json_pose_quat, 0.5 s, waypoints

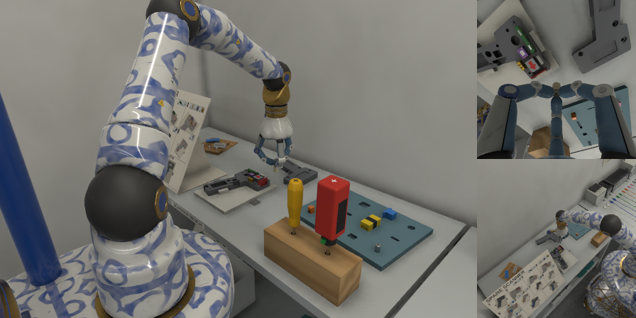R 544 177 888, 0 0 -100, 49 -87 0, 9, tips 0 -13 132, 11 6 132, -10 6 133. Base. Camera -70 -424 1303, 57 71 -42, 77 -64 -5
{"arm": {"position": [0.544, 0.177, 0.888], "rotation": [0.002, -0.967, -0.253, 0.000], "gripper": 0.009, "thumb": [0.000, -0.013, 0.132], "index": [0.011, 0.006, 0.132], "middle": [-0.010, 0.006, 0.133]}, "base": [0.000, 0.000, 0.000]}

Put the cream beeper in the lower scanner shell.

{"arm": {"position": [0.519, 0.273, 0.875], "rotation": [0.008, -0.965, -0.262, 0.003], "gripper": 0.000, "thumb": [0.000, -0.009, 0.130], "index": [0.007, 0.004, 0.129], "middle": [-0.004, 0.003, 0.129]}}
